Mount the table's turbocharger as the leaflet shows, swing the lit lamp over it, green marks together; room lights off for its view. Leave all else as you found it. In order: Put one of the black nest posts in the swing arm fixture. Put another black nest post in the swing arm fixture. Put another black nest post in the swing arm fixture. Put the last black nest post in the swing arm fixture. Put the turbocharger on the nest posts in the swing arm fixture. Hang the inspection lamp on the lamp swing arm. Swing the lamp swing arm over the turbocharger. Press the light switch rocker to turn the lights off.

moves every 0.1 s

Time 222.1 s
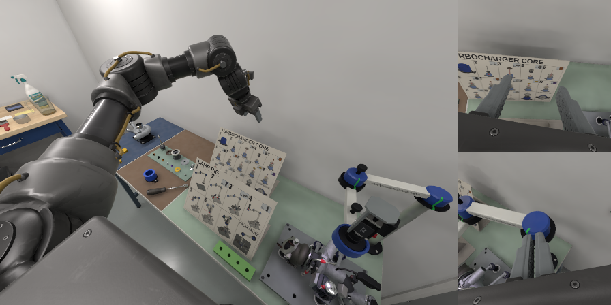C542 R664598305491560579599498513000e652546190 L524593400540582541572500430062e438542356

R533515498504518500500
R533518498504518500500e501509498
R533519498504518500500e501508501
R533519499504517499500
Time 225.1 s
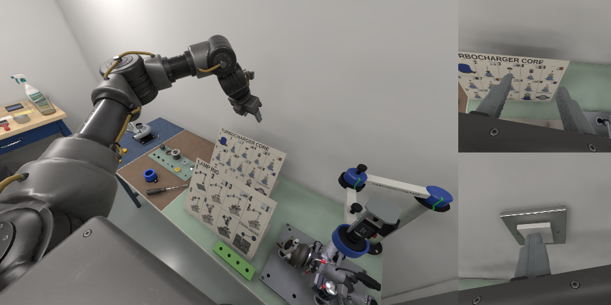C542 R711616325538550578590500456000e651559222 L524593400540582541572500430062e438542356

R504499504
R503500505
R503500505
R503500505
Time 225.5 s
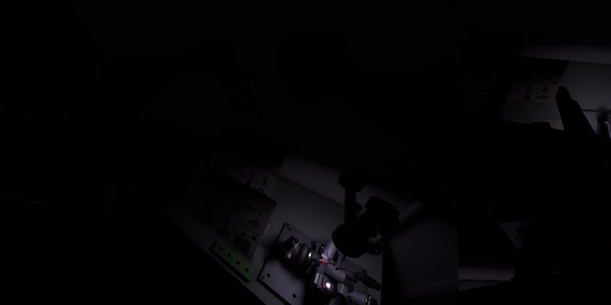C542 R713616327538550578590500456000e651560225 L524593401540582541572500430062e439542356

R505500506
R501502501500500500540
R501502501500500500540
R501502502500500500540
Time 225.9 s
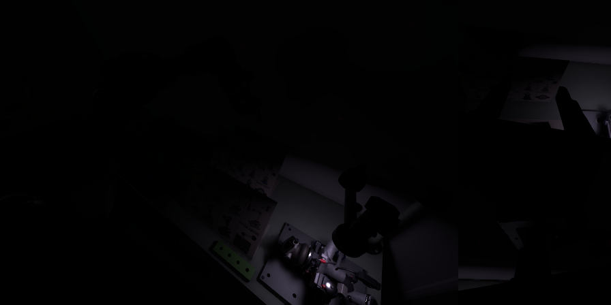C542 R713616326537550578590501456000e651560225 L524593400540582541572500430062e439542356

R501502502500500500540
R506502500500501500540
R511502498 L504501501
R515502495 L508501501
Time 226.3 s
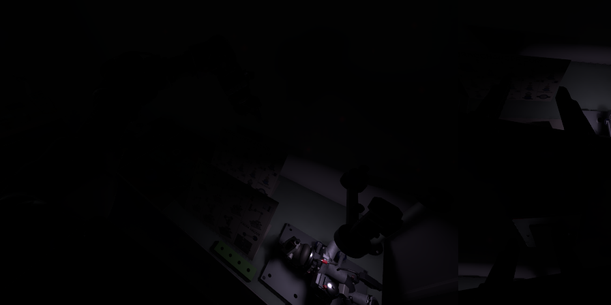C542 R711615327536551578591501458048e653560225 L525593400541582541572499430062e441542356

R511499483 L509501500
R501495468500502499500
R487491460
R479485458 L497498498
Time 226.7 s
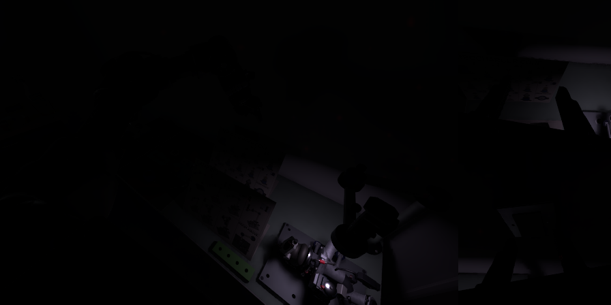C542 R709615318538551577590501456051e652556210 L524594400540582541572500430062e438542355

R476484461 L493498499
R479486465
R487492473
R494496482
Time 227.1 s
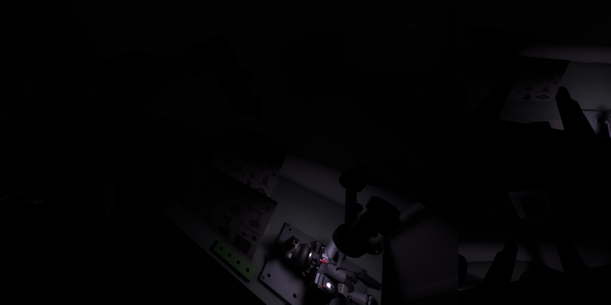C542 R702608301538550578590500456051e654554191 L524593401540582541572500430062e439542356

R497499491
hold
R498499499
R498498500
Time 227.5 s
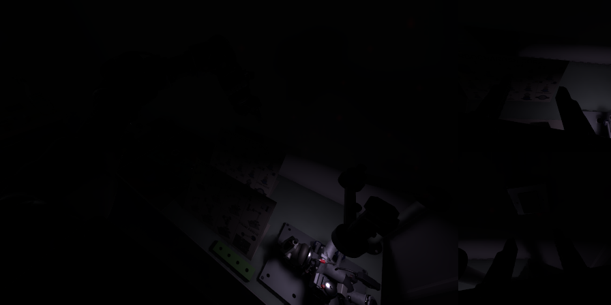C542 R700608299538551578590500456051e652554188 L524593400540582541572500430062e438542356

hold
hold
R502501499
hold
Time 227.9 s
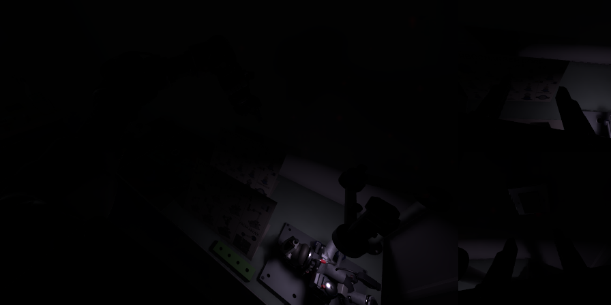C542 R701608298538551578590500456051e653554188 L524593400540582541572500430062e438542356

R500500499
hold
hold
hold
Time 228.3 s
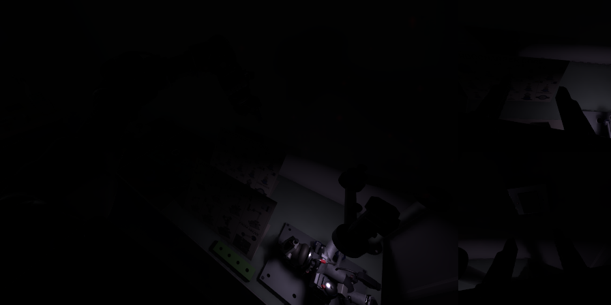C542 R701608298538551578590500456051e653554188 L524593400540582541572500430062e439542356

hold
hold
hold
hold
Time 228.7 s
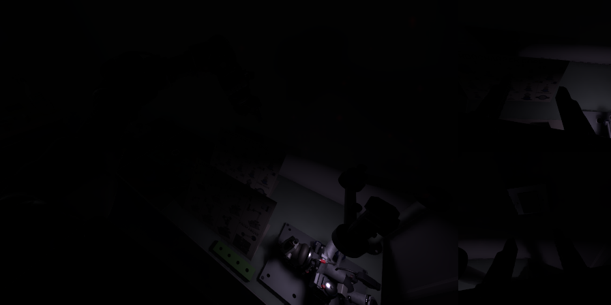C542 R701608298538551578590500456051e653554188 L524593400540582541572500430062e438542356

hold
hold
hold
hold
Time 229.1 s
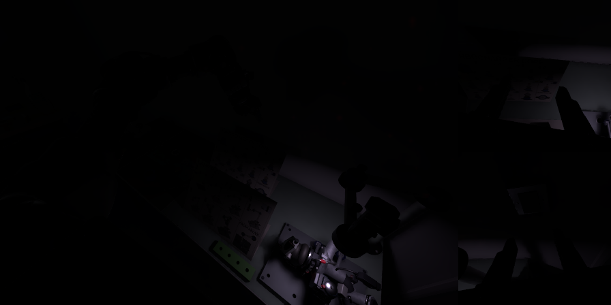C542 R701608298538551578590500456051e653554188 L524593400540582541572500430062e439542356

hold
hold
hold
hold
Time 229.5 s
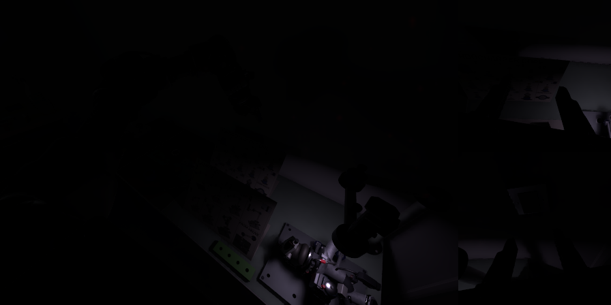C542 R701608298538551578590500456051e653554188 L524593400540582541572500430062e438542356

done
